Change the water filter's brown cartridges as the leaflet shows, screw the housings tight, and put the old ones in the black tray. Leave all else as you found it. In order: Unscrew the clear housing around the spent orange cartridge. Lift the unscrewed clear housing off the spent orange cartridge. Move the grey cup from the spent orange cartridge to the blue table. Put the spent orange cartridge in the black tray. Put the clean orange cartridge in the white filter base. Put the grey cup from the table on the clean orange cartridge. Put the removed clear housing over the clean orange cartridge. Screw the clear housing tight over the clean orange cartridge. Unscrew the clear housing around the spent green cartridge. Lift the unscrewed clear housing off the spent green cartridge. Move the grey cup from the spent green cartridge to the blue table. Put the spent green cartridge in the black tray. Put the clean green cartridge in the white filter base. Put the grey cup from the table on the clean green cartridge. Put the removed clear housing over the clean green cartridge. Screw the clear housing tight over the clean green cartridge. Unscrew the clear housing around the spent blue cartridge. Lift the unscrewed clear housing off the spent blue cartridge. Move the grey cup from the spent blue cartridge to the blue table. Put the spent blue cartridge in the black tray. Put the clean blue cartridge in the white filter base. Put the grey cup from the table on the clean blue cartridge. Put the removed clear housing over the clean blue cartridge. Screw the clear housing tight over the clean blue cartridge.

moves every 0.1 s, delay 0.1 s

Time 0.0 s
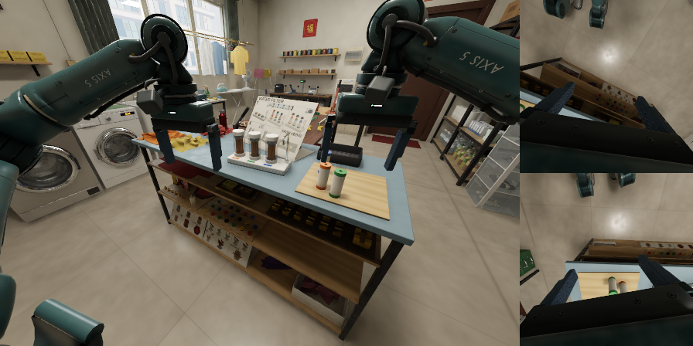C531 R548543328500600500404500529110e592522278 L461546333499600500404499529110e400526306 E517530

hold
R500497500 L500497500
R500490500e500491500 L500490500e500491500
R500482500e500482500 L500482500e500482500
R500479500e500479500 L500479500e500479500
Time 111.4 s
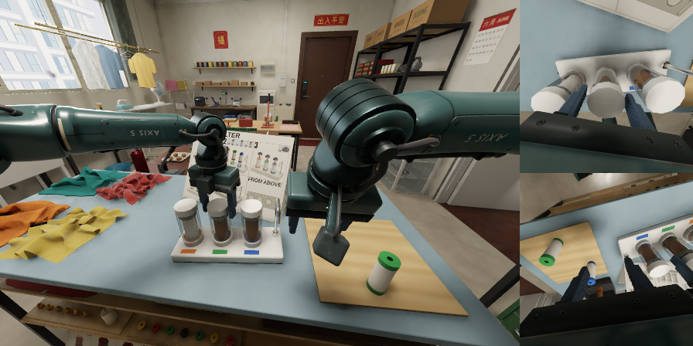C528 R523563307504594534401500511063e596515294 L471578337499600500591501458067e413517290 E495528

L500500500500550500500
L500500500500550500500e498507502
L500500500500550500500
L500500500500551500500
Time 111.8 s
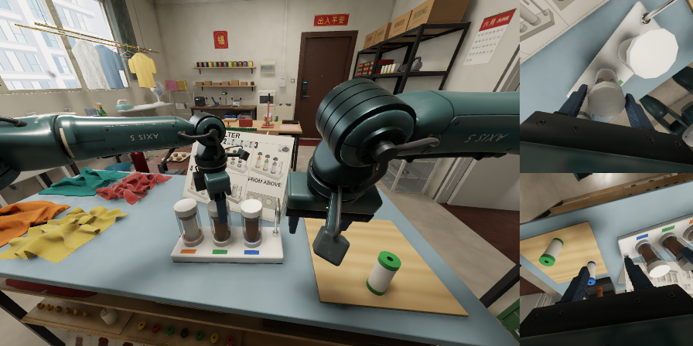C528 R523563307504594534401500511063e596515294 L472578337499600500536500407067e412521292 E495528

L500500500501552500500
L500500500501551500500e499504501
L500500500500551500500
L501500500500551500500
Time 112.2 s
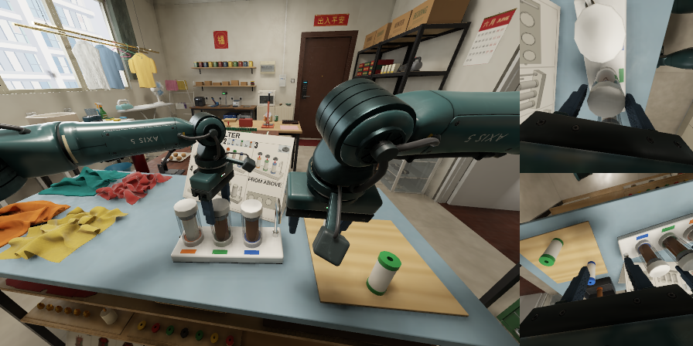C528 R523563307504594534401500511063e596515294 L471578337499600500460500408067e411525292 E495528

L500500500500550500500
L500500500500552500500
L500500501500544500500
L500500500500532500500
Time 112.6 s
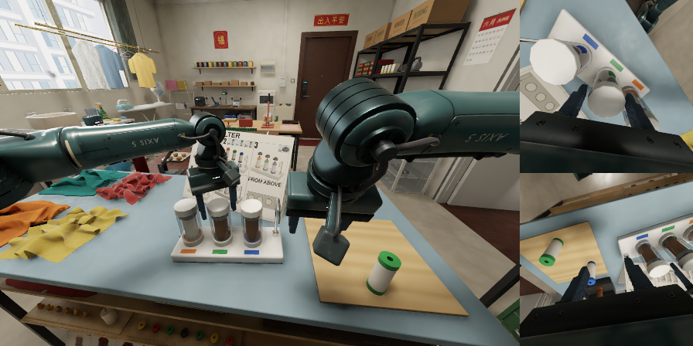C528 R523563307504594534401500511063e596515294 L472577337500600500407499463067e411528293 E495528

L500500500500518500500
L500500500500507500500
hold
hold
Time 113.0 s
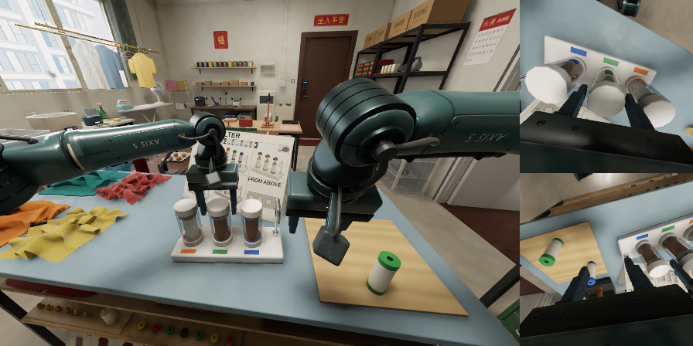C528 R523563307504594534401500511063e596515294 L472578337499600499400499495067e410529294 E495528

L500500500500499500460
L500500500500500500460
L500500500500500500460
L500500500500500500460
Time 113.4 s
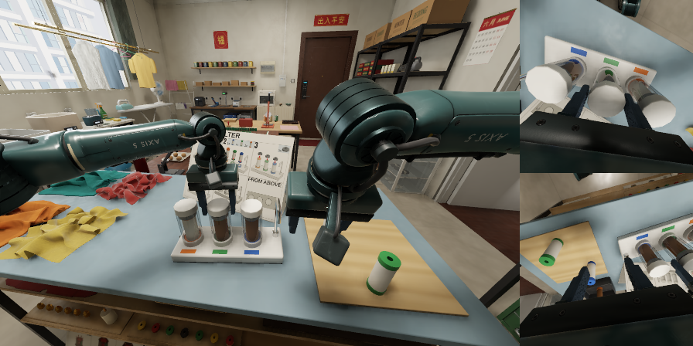C528 R523563307504594534401500511063e596515294 L472577337500600499400500495056e410529294 E495528

L500500500500500500490
L500500500500500500490
L500500500500500500490
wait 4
L500500500500488500500e500496499
L500500500500474500500
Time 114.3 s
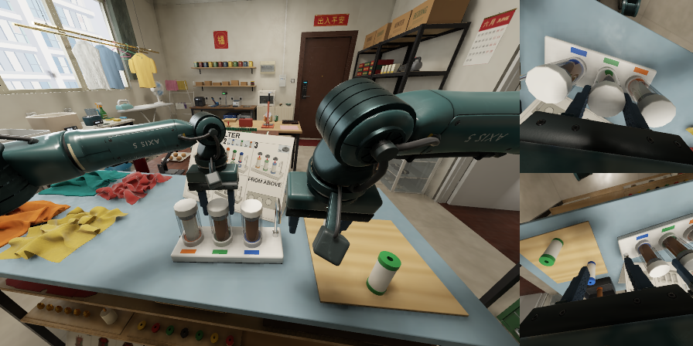C528 R523563307504594534401500511063e596515294 L472578337500600499400500492055e410529294 E495528

L500500500500462500500
L501500500500454500500
L501500500499450500500e502491498
L501500500499449500500
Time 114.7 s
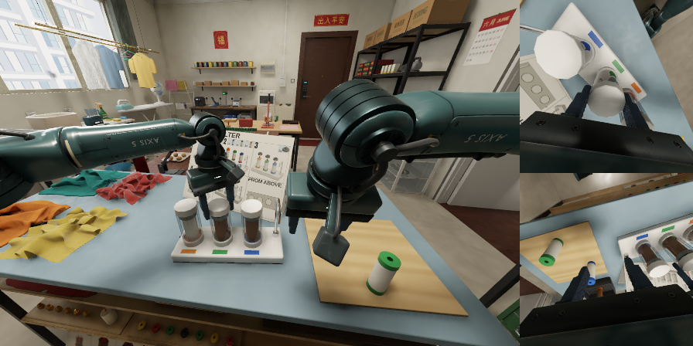C528 R523563307504594534401500511063e596515294 L472578337500600500423500436055e411527293 E495528

L501500500499448500500
L501500500499448500500
L501500500499448500500
L501500501499448500500e504491498
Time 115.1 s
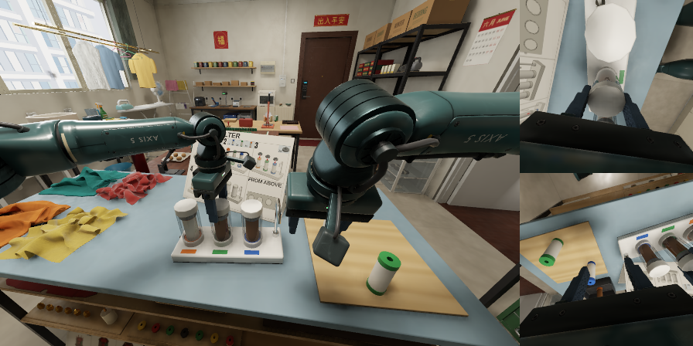C528 R523563307504594534401500511063e596515294 L471577337499600500491500400055e411524292 E495528

L501500501499449500500
L501500501499449499500
L501500501499448499500
L501500502499448499500e505490498
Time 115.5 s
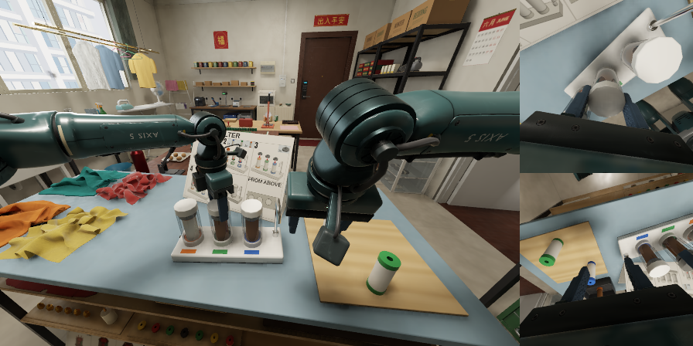C528 R523563307504594534401500511063e596515294 L471577337499600500564501423055e412520291 E495528

L501501502499448499500
L501501502499448499500
L500501502499448499500
L500501502499448499500
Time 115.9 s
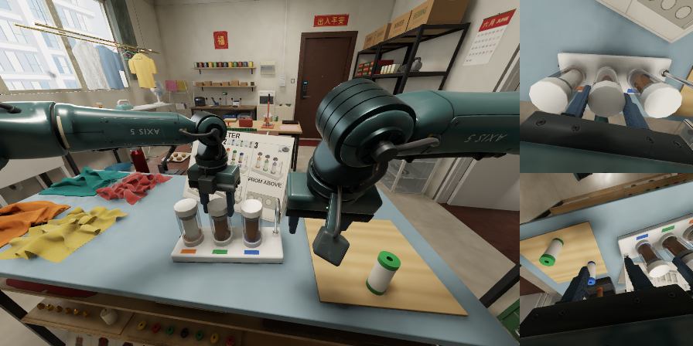C528 R523563307504594534401500511063e596515294 L472577337498600500600502492055e414516290 E495528

L500501502499448499500e505489496
L500501502500448499500
L499501502500448499500
L499501501500448499500
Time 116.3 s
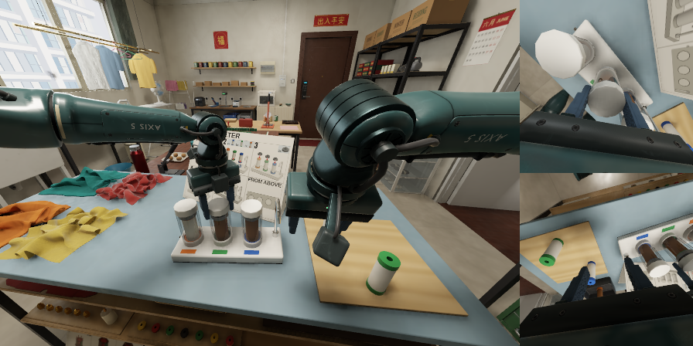C528 R523563307504594534401500511063e595515294 L472577337499600500576501565055e416511289 E495528

L499501501500448500500
L499501501500450500500
L499501501500461500500
L498501501500474500500
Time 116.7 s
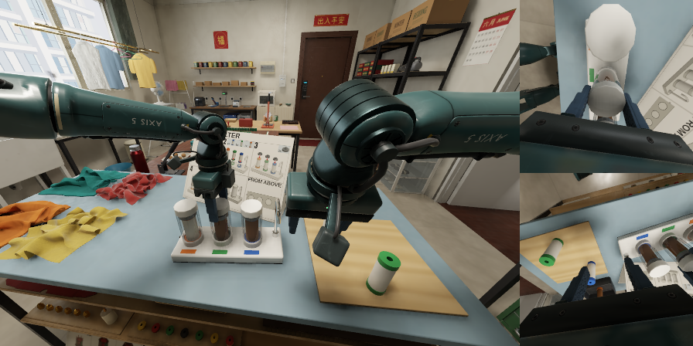C528 R523563307504594534401500511063e595515294 L472577337499600500511500599055e419507287 E495528

L498501501500487500500
hold
hold
L498501500500500500515
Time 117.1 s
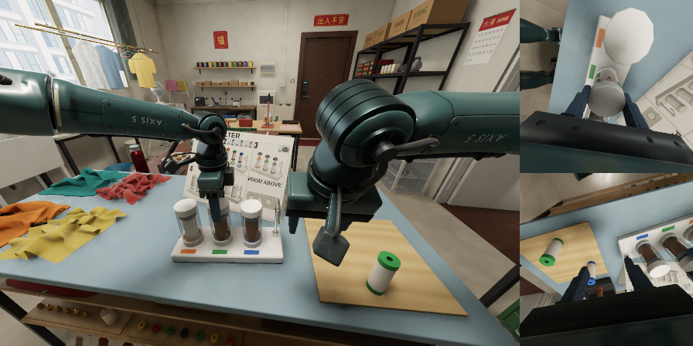C528 R523563307504594534401500511063e595515294 L472577337499600500494500600055e420505286 E495528

L498501500500500500512
hold
hold
L501500500500503500500
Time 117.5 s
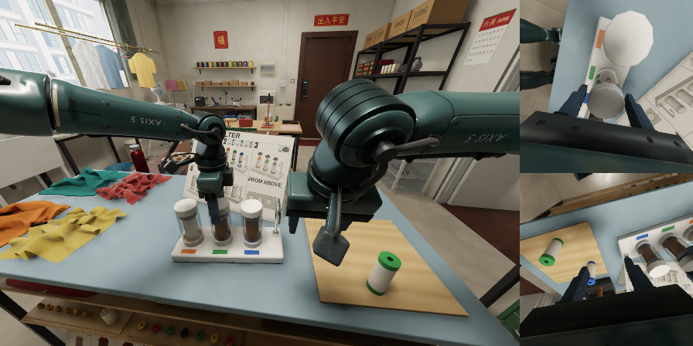C528 R523563307504594534401500511063e596515294 L471577337499600500494500600067e419505286 E495528

L500500500500516500500
L500500500500530500500e497505502
L501500500500541499500
L501500501500548499500
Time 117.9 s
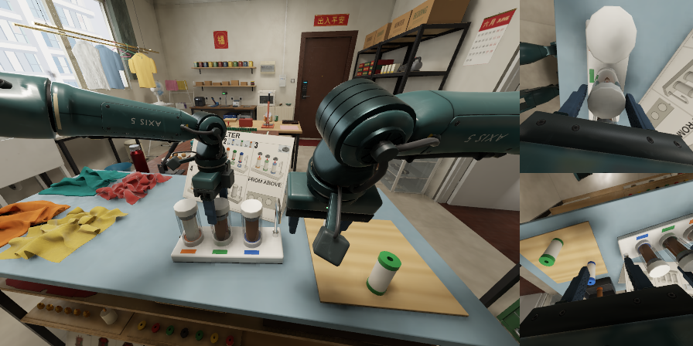C528 R523563307504594534401500511063e596515294 L472577337499600500526501596067e419507287 E495528

L500500500500550500500
L500500500501551500500
L500500500501550500500
L500500500500550500500e496508503
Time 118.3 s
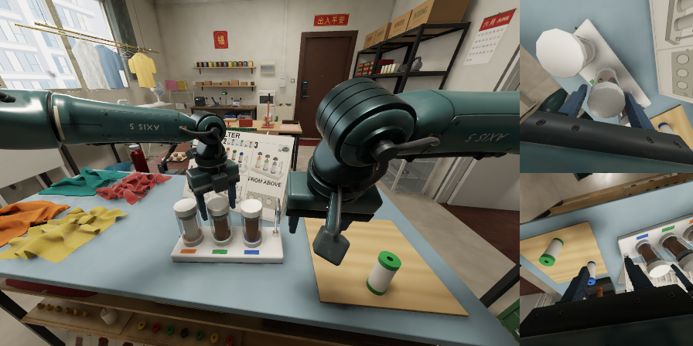C528 R523563307504594534401500511063e596515294 L471577337499600500586501551067e415512288 E495528

L501500500500551500500
L501500500500551500500
L500500500500551499500
L499500500500551499500
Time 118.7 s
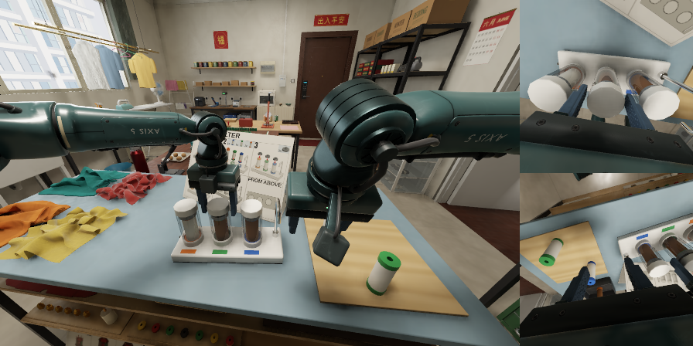C528 R523563307504594534401500511063e596515294 L472577337499600499597501476067e414516290 E495528

L500500500501550500500e498506502
L501500500501551500500
L500500500500551500500
L499500501500550500500
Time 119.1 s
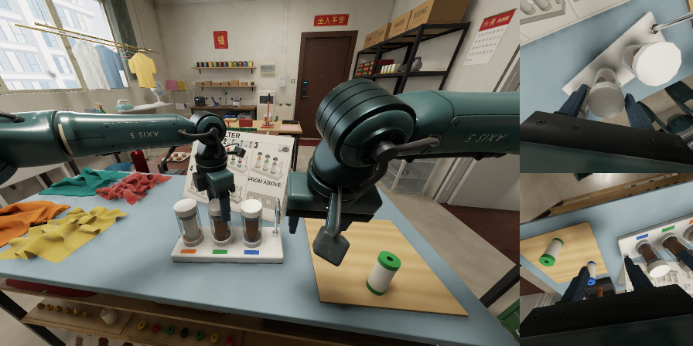C528 R523563307504594534401500511063e596515294 L472577337499600500544500410067e412521292 E495528

L500500500500550500500
L500500500500551500500
L500500500500552500500e498505501
L500500500500551499500
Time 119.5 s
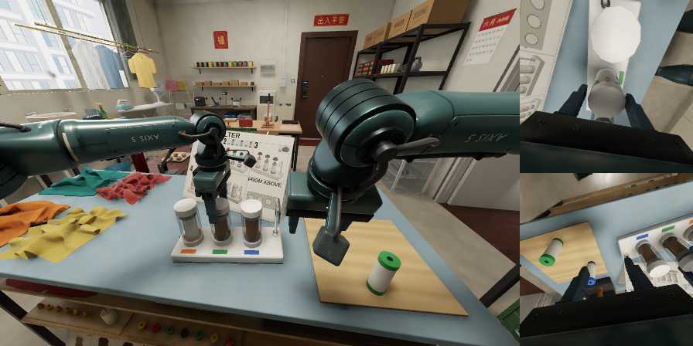C528 R523563307504594534401500511063e596515294 L472577337499600499478499402067e411524292 E495528

L501500500500550500500
L500500500501551500500
L500500500501552500500
L500500500500549500500
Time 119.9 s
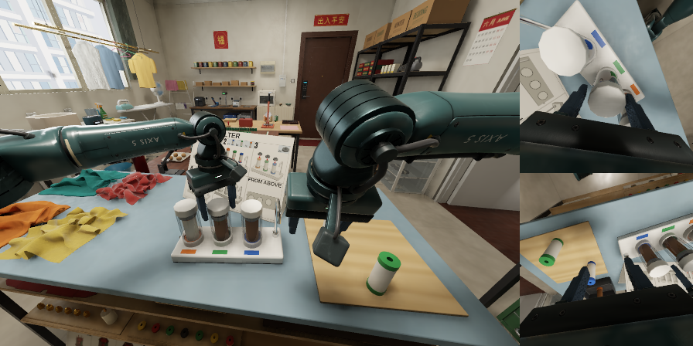C528 R523563307504594534401500511063e596515294 L472577337500600500416500446067e411527293 E495528

L500501500500538500500
L501500500500525500500e500501500
L500500500500513500500
hold
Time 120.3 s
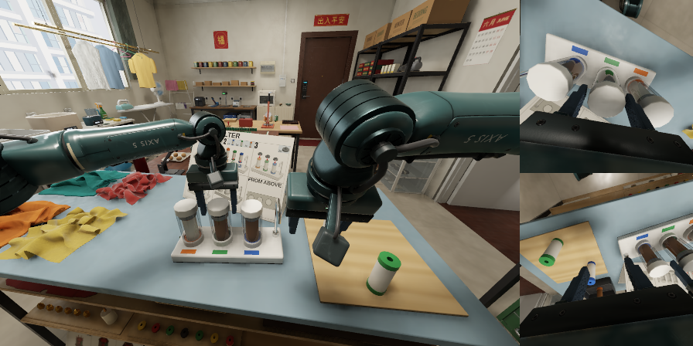C528 R523563307504594534401500511063e596515294 L472577337499600500400499493067e410529294 E495528

hold
L500500500500499500460
L500500500500500500460
L500500500500500500460
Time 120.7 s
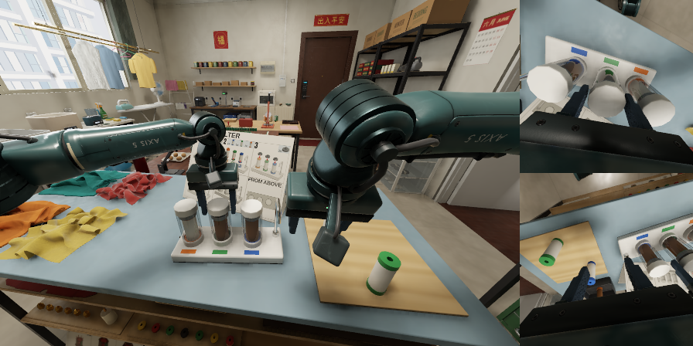C528 R523563307504594534401500511063e596515294 L472577337500600500400500495058e410529294 E495528

L500500500500500500460
L500500500500500500490
L500500500500500500490
L500500500500500500490
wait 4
L500500500500488500500
L500500500500474500500
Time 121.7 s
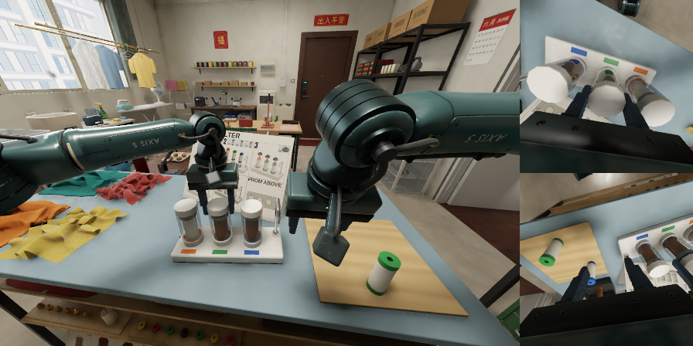C528 R523563307504594534401500511063e596515294 L472577337500600500400500493055e410529294 E495528

L500500500500462500500
L501500500499453500500e502491498
L501500500499449500500
L501500500499449500500
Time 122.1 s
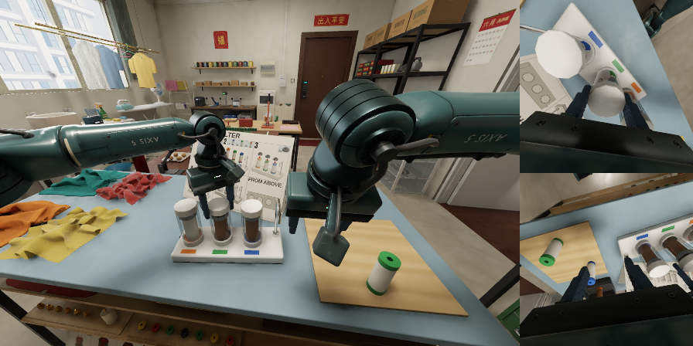C528 R523563307504594534401500511063e596515294 L472577337499600500423500436055e411527293 E495528

L501500500499449500500
L501500500499448500500
L501500500499448500500e503491498
L501500501499449500500
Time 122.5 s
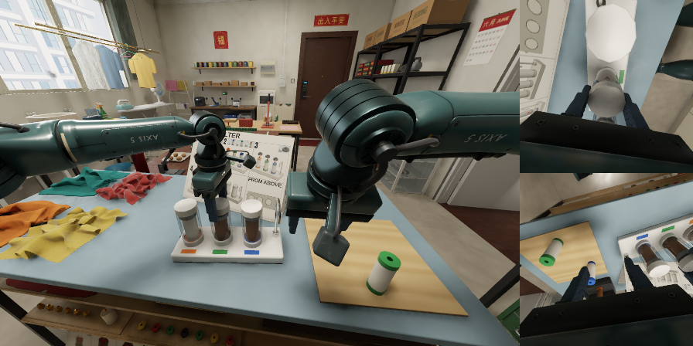C528 R523563307504594534401500511063e596515294 L471577337499600500492500400055e411524292 E495528

L501500501499449499500
L501500501499449499500
L501500501499448499500e504491498
L501500502499448499500
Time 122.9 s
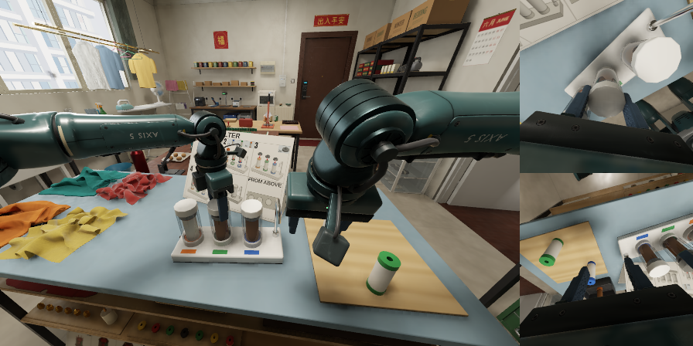C528 R523563307504594534401500511063e596515294 L471577337499600500564501423055e412520291 E495528

L501500502499448499500
L501500502499448499500
L501500502499448499500e505490497
L500500502499448499500
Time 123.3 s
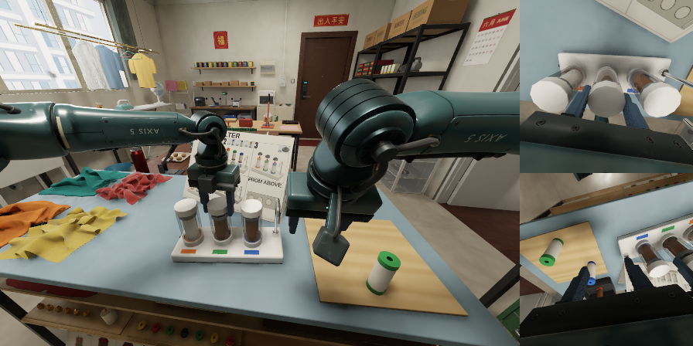C528 R523563307504594534401500511063e596515294 L472577337498600500600502492055e414516290 E495528

L500500502500448499500
L500500502500448499500
L500500502500448499500
L499501502500448499500e506488495
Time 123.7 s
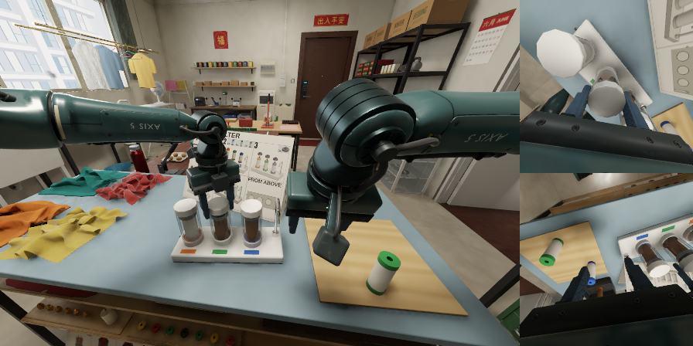C528 R523563307504594534401500511063e596515294 L472576337499600500576501564055e416512289 E495528

L499501501500447500500
L499501501500451500500
L499501501500462500500
L499501501500474500500
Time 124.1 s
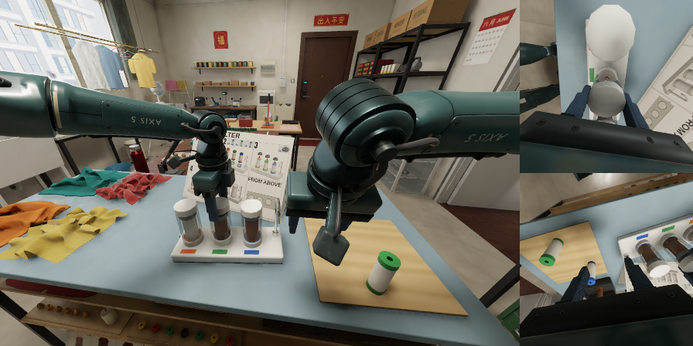C528 R523563307504594534401500511063e596515294 L472576337499600500512500599055e419506287 E495528

L499501501500487500500
hold
hold
L498501500500500500514
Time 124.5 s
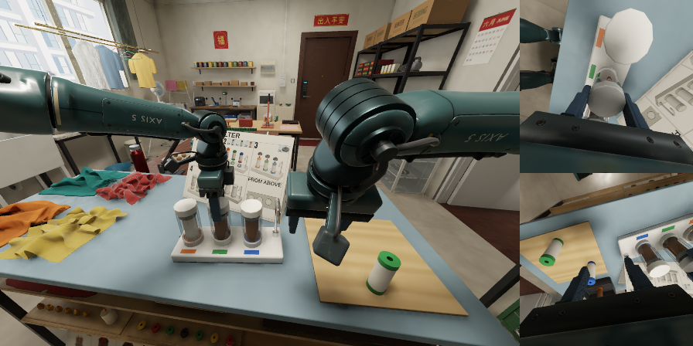C528 R523563307504594534401500511063e595515294 L472576337499600500495500600055e420505286 E495528

L498501500500500500512
hold
hold
L501500500500503500500
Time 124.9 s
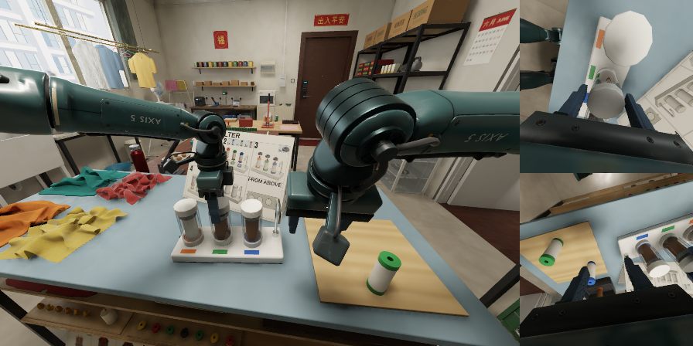C528 R523563307504594534401500511063e596515294 L471576337499600500494500600067e420505286 E495528

L501500500500516500500
L500500500500530500500
L500500500500541500500
L500500501500547499500
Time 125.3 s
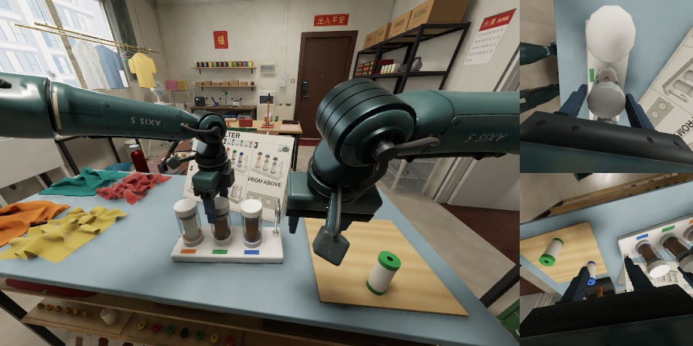C528 R523563307504594534401500511063e596515294 L472576337499600500526501596067e419507287 E495528

L500500500500549499500
L500500500501551500500
L500500500501551500500e496507503
L500500500500551500500
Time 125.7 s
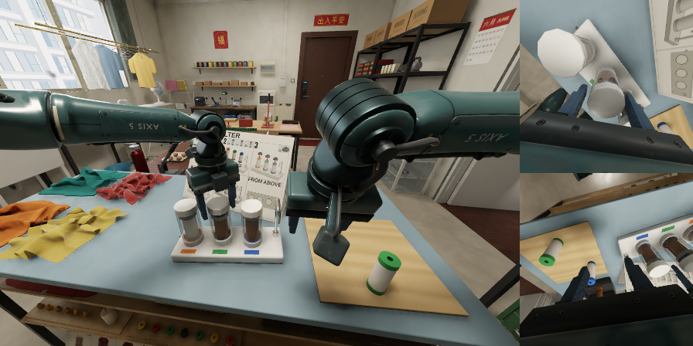C528 R523563307504594534401500511063e596515294 L472577337499600500586501552067e415512289 E495528

L500499500500551500500
L500500500500551500500
L500500500501550499500
L500501500500550500500
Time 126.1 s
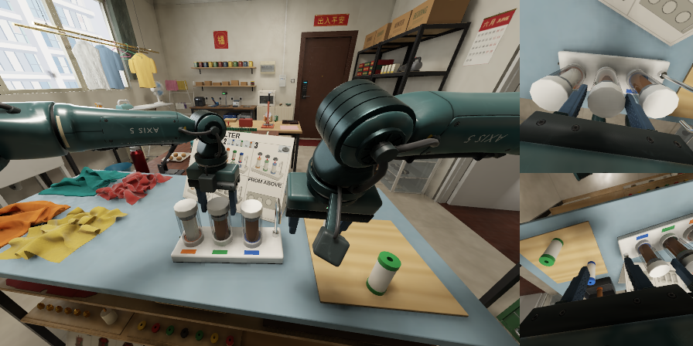C528 R523563307504594534401500511063e596515294 L472577337499600499597501477067e414516290 E495528

L500500500500552500500
L501500500500551500500e499506502
L500500500501550500500
L500500500501550500500
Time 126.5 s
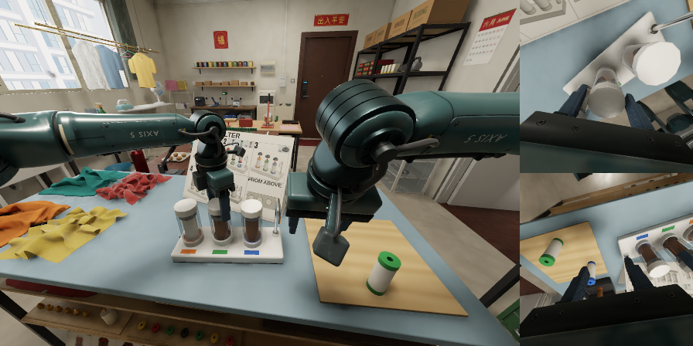C528 R523563307504594534401500511063e596515294 L472577337499600500553500415067e412520291 E495528

L500500500500551500500
L500500500500551500500
L500500500500552500500
L500500500500551500500e499505501
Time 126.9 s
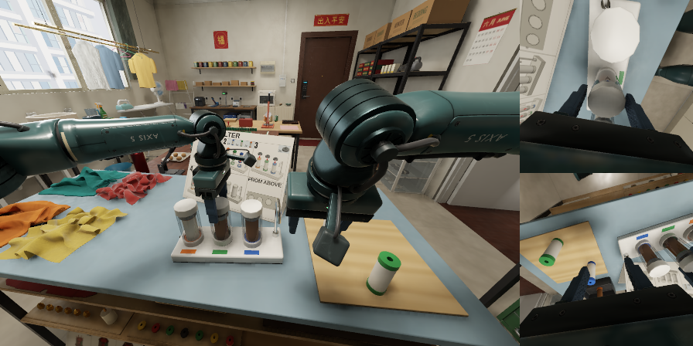C528 R523563307504594534401500511063e596515294 L472576337499600500477500403067e411524292 E495528

L500500500500550500500
L500500500500551500500
L500500500500551500500
L500500500500549500500
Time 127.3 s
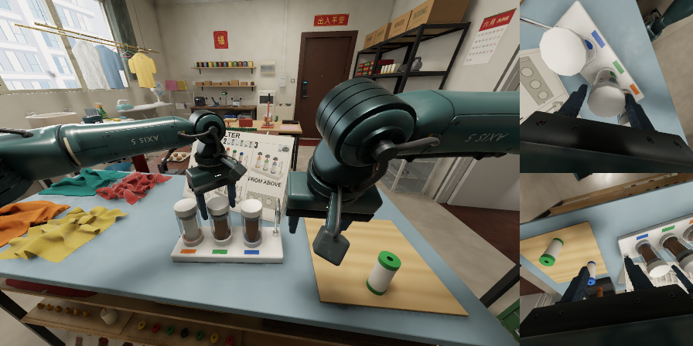C528 R523563307504594534401500511063e596515294 L472576337499600499411499454067e411527293 E495528

L500500500500538500500
L500500500500526500500
L500500500500513500500
hold
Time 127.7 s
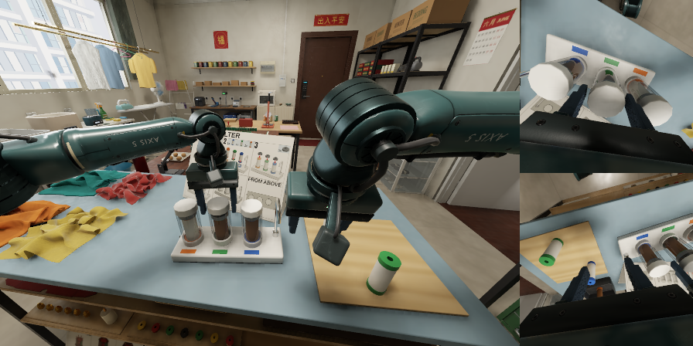C528 R523563307504594534401500511063e596515294 L472576337499600499400499495067e410529294 E495528

hold
L500500500500500500460
L500500500500500500460
L500500500500500500460
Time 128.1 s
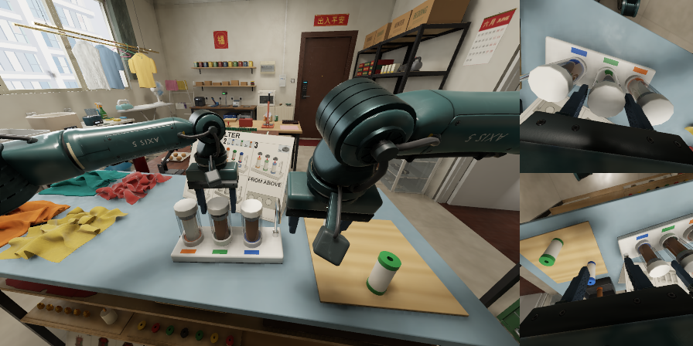C528 R523563307504594534401500511063e596515294 L472576337499600499400499495060e410529294 E495528

L500500500500500500460
L500500500500500500490
L500500500500500500490
L500500500500500500490
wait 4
L500500500500488500500e500496499
L500500500500474500500
